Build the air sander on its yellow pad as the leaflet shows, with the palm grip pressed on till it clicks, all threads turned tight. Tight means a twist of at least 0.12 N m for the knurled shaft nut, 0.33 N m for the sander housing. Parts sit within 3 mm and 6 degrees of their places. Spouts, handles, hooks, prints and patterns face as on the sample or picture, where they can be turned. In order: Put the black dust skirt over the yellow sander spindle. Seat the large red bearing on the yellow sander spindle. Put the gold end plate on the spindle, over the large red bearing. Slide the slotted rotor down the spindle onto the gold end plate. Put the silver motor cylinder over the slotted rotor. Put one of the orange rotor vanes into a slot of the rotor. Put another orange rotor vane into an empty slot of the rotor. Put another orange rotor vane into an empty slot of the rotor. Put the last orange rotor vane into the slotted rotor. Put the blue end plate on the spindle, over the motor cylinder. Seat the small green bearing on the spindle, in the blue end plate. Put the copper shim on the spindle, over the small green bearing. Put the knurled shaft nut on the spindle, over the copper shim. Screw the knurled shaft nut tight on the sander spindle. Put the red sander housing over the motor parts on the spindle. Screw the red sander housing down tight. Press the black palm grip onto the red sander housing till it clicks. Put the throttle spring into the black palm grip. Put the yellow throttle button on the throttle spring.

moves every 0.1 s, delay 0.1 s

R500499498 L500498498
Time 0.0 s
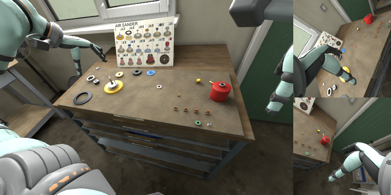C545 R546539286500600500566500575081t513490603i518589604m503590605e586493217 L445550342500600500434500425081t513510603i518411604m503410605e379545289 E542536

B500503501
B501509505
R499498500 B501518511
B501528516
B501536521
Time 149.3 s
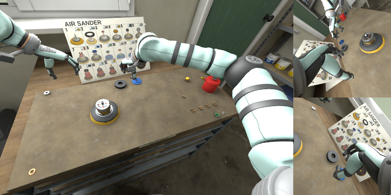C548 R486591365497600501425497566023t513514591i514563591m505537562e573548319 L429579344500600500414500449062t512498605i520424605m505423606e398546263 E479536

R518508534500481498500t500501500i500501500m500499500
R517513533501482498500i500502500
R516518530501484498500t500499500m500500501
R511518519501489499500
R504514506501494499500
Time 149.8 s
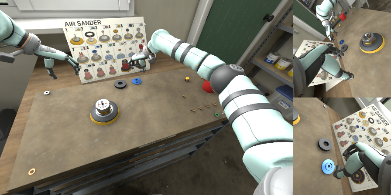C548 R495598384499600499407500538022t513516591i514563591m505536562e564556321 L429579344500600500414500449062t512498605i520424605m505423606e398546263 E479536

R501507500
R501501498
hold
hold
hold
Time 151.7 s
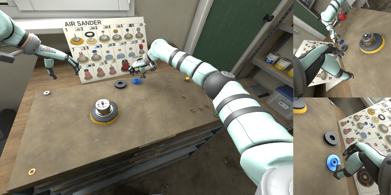C548 R495609383500600500406500533023t513515590i514563591m505537563e563561320 L429579344500600500414500449062t512498605i520424605m505423606e398546263 E479536

R500513498
R500506498
hold
hold
Rt500502500i500497500
Rt501508500i501492500
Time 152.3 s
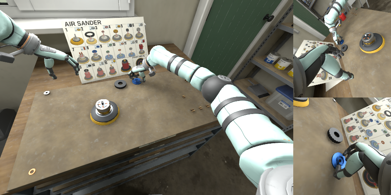C548 R495614383500600500406500533022t513515590i514563591m505537563e562565319 L429579344500600500414500449062t512498605i520424605m505423606e398546263 E479536

Rt501506501i500498500
Rt500503499i500498499m500500498
Rt500501500i500496500m499500500
Rt500501500m500500501
Rt500498500i500500501m500500501
R500499498t500501499i500499499m500500499
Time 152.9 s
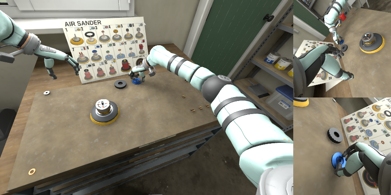C548 R495614383500600500406500533014t514520591i514557592m505537562e562565320 L429579344500600500414500449062t512498605i520424605m505423606e398546263 E479536

Rt500503498i500498498m500500497
Rt501505499i501496498
Rm500500497
Ri501495499m500500497
Rt500503499
Rm500500497
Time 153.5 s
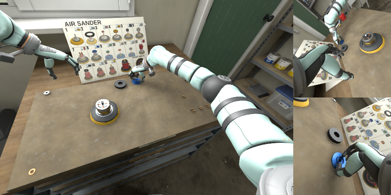C548 R495614383500600500406500533014t514521590i515558591m505537558e562565320 L429579344500600500414500449062t512498605i520424605m505423606e398546263 E479536

hold
hold
Rm500501498
hold
R501499499
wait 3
R500498498
R500496498
R501493498
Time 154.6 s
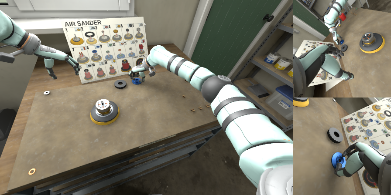C548 R495614383500600500406500533015t514521591i515557592m505538554e562565320 L429579344500600500414500449062t512498605i520424605m505423606e399546263 E479536

R501491498
R500493498
hold
hold
hold
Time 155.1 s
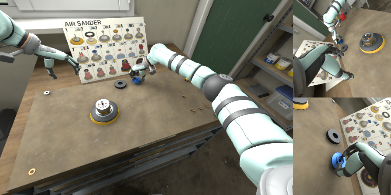C548 R495612383500600500406500533015t514520591i515557592m505538554e563564320 L429579344500600500414500449062t512498605i520424605m505423606e398546263 E479536

R499491497500503500500
R498483494500506500500e505488502
R494475486500514500500
R488470476500522500500
R483470468500527500500
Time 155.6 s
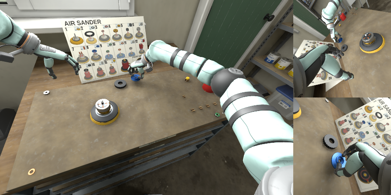C548 R493604379500600500412500548015t514520591i515557592m505538554e568558320 L429579344500600500414500449062t512498605i520424605m505423606e398545262 E479536

R480474463499531500500
R479479462499533500500
R479483464499534501500
R480484465499534501500
R480485464499534501500
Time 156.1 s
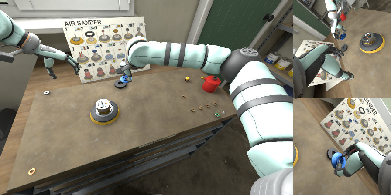C548 R482593360500600500455500589015t514520591i515557592m505538554e567543320 L429579344500600500414500449062t512498605i520424605m505423606e399545263 E479536

R480487463500534500500
R479489461499534500500
R477491458499533500500
R476494457499532500500
R478498460499529500500
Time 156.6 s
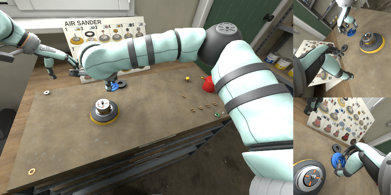C548 R471588339499600500516500599015t514520591i515557592m505538554e544530318 L429579344500600500414500449062t512498605i520424605m505423606e399545263 E479536

R482503466499523500500
R489508478500514500500
R497509491500506500500
R501505497499502500500
hold
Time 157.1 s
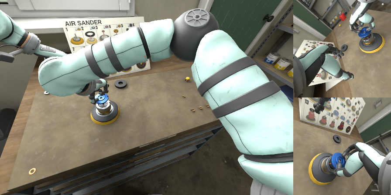C548 R464591327499600500544500590015t514520591i515557592m505538554e525523311 L429579344500600500414500449062t512498605i520424605m505423606e399545263 E479536

R501499499
hold
hold
hold
hold
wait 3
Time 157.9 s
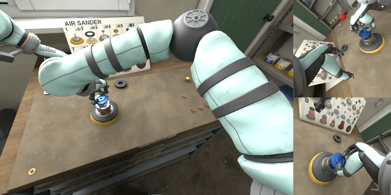C548 R464592327499600500544501590015t514520591i515557592m505538554e525524311 L429579344500600500414500449062t512498605i520424605m505423606e399545263 E479536

R501498500
hold
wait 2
R502500499501502502500e500498499
R503502500502504503500e498497498
R502502500
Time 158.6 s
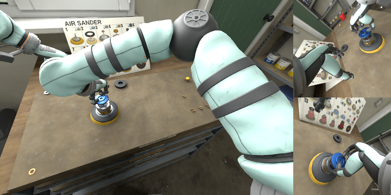C548 R464592327498600500546501589015t514520591i515557592m505538554e525523310 L429579344500600500414500449062t512498605i520424605m505423606e399546263 E479536

R501503499
R501503499
R501503499
hold
hold
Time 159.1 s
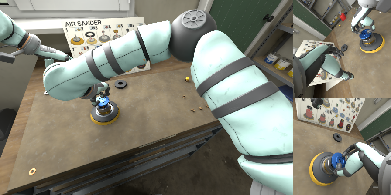C548 R464595327497600501547500588015t514520591i515557592m505538554e524524310 L429579344500600500414500449062t512498605i520424605m505423606e399546263 E479536

hold
R501503499e496502499
R501508499
R501508500
R501505500
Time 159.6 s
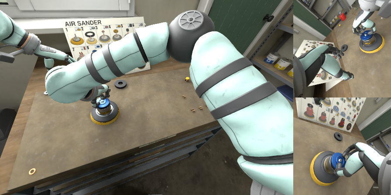C548 R464597327497600501548500588015t514520591i515557592m505538554e523524310 L429579344500600500414500449062t512498605i520424605m505423606e399546263 E479536

R501502499
hold
hold
Ri500497499
Rt500501500i500499500
Rt500499500i500501500
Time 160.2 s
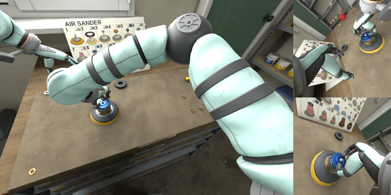C548 R464598327497600501548500588015t514521590i514558592m505538554e523525310 L429579344500600500414500449062t512498605i520424605m505423606e399546263 E479536

Rt500498500
Rt500497500i500503500
Rt500497500i500503500
Ri500503500m500499503
Rm500499505
Rm500499506
Rm500500505
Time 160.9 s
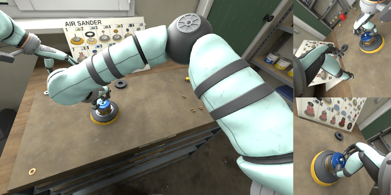C548 R464599327497600501547500588020t514517590i514562592m505537558e523525310 L429579344500600500414500449062t512498605i520424605m505423606e399546263 E479536

hold
Rm500500502
hold
R502497499t500501500i500499499
R502492499501499500500
R505486499501498500500
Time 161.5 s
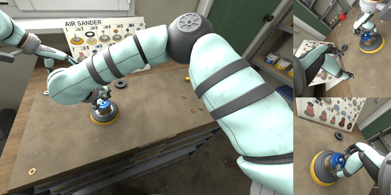C548 R464598327497600502547500588019t514517590i514561591m505536562e523525310 L429579344500600500414500449062t512498605i520424605m505423606e399546263 E479536

R517482500500495500500
R531481500500492500500
R543483501500490500500
R550488501500487500500
R553492501499485500500
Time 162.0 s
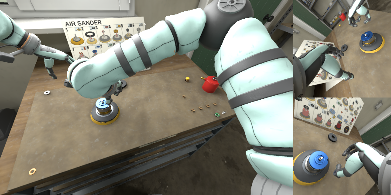C548 R479590328496600502534499594019t514518590i514561591m505536562e538518313 L429579344500600500414500449062t512498605i520424605m505423606e399546263 E479536

R553495501499484500500
R553497501500484500500
R553498501500483499500
R551499500500483499500
R550500500500483500500
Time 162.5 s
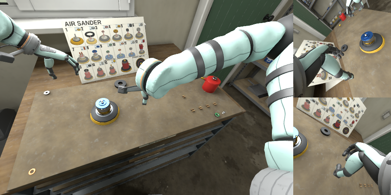C548 R508588329495600500503500600019t514518590i514561591m505536562e576520313 L429579344500600500414500449062t512498605i520424605m505423606e399546263 E479536

R549501501500482500500
R549502501500482500500
R548502501500482500500
R548503500500482499500
R548503500499482499500
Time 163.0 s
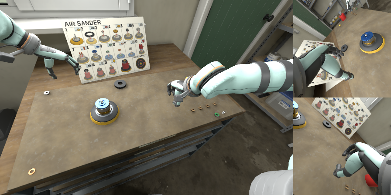C548 R534590329495600499469500595019t514518590i514561591m505536562e612527291 L429579344500600500414500449062t512498605i520424605m505423606e398546263 E479536

R548504501499482500500
R549505501500482500500
R550506501500482500500
R550507501500483500500e509504471
R550508501501483500500
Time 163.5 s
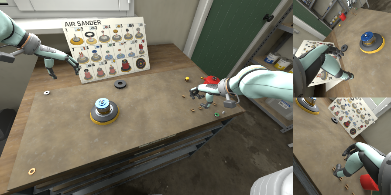C548 R562594330495600496439500580019t514518590i514561591m505536562e625527264 L428579344500600500414500449062t512498605i520424605m505423606e398546263 E479536

R549510500500484499500
R548513500500485499500
R543516500500487499500
R536517500500489499500
R522516500500493499500e500508508
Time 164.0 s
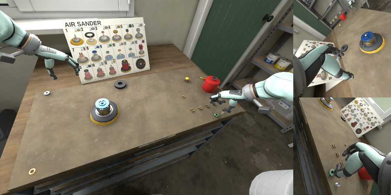C548 R588602331496600495420500561019t514518590i514561591m505536562e628531256 L428579345500600500414500449062t512498605i520424605m505423606e398546264 E479536

R509512499500496500500e500506507
R502506499
hold
hold
hold
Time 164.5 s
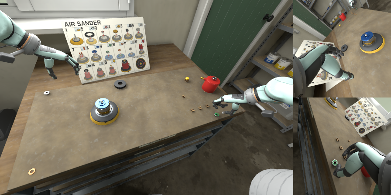C548 R593607331496600495417500556019t514518590i514561591m505536562e628533257 L428579344500600500414500449062t512498605i520424605m505423606e398546263 E479536

hold
hold
R498498499
hold
R498497498
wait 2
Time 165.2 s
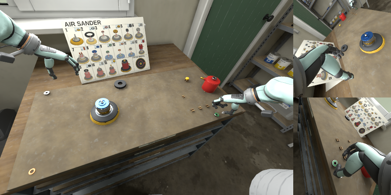C548 R592607331496600495417500556019t514518590i514561591m505536562e628533257 L428579344500600500414500449062t512498605i520424605m505423606e398546263 E479536

hold
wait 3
R500505499
R500513499
R500516499
R500516499501500499500
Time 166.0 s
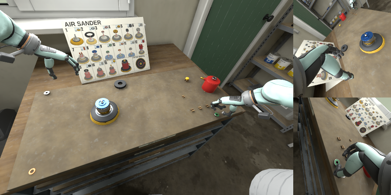C548 R592611332496600495417500556019t514518590i514561591m505536562e628533259 L428579344500600500414500449062t512498605i520424605m505423606e398546263 E479536

R500512499
R500506499
R499502498
hold
hold
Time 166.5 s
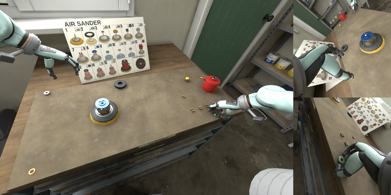C548 R592617332497600495417500556018t514518590i514561591m505536562e627534262 L428579344500600500414500449062t512498605i520424605m505423606e398546263 E479536

R500498499i499500501
hold
R499499499
R499500499
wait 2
Rt500505500i500495500
Rt501511500i501490500
Rt500502500i500498500
Rt500502499i500498499m500500497
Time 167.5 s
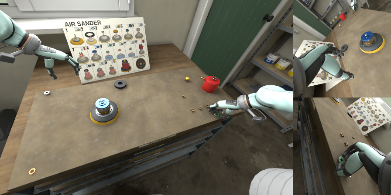C548 R592617332497600496417500556012t514522590i514556591m505536562e627534263 L428579345500600500414500449062t512498605i520424605m505423606e399546264 E479536

Rt500501499i500499499
hold
Rt500502500i500497500m500500497
hold
Rt500503500m500500497
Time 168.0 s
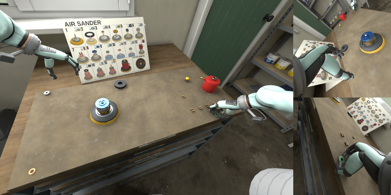C548 R592617332497600495417500556009t514524590i515555591m505536559e627533263 L428579344500600500414500449062t512498605i520424605m505423606e398546263 E479536

Ri500497499m500500497
hold
Rm500501498
R500497499
R500494499
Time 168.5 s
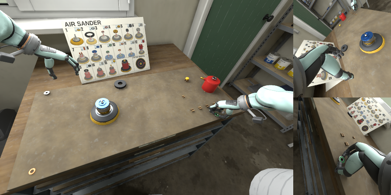C548 R592617332497600495417500556009t514525590i515554591m505537554e627534263 L428579344500600500414500449062t512498605i520424605m505423606e398546264 E479536

R500492498
R499492498500500500500
hold
R499497499
hold
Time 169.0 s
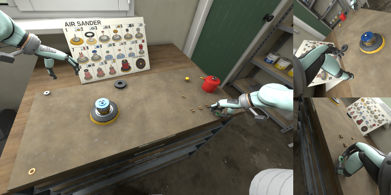C548 R592614332497600495417500556009t514524590i515554591m505538554e627533261 L428579344500600500414500449062t512498605i520424605m505423606e398546263 E479536

hold
R497491499
R492484498
R479478497
R465474498
R455476498
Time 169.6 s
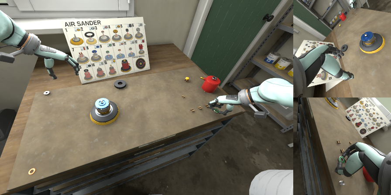C548 R586607331497600495417500556009t514524590i515554591m505538554e627532259 L428579344500600500414500449062t512498605i520424605m505423606e398546263 E479536

R449478498
R447480497
R447483497
R447485497
R446486497
